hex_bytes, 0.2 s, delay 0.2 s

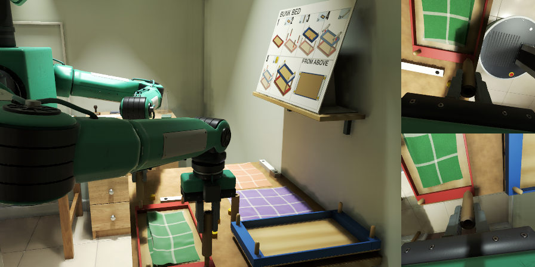R 17 388 652, 0 100 -1, 98 0 22, 21. L -182 390 926, 0 100 0, -97 0 -23, 21. Base. Camera 518, 0 26 96, 100 0 0

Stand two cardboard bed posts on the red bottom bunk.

8077F682C800800800FF87FA80882B7E27F781CFFF800800800
